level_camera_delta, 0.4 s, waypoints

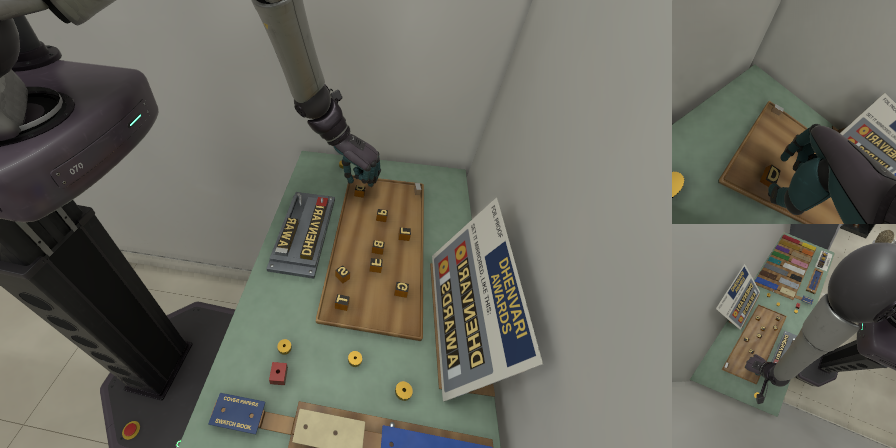R 69 557 667, 0 100 0, 97 0 -23, 21, tips 15 22 124, 15 72 126, 6 43 74, -10 41 66, -21 39 59. Base. Camera 610, 1 73 68, 100 -1 0

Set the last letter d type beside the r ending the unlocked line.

R501518499500500500499t500502500i500497500m500501500r500500500l500499499
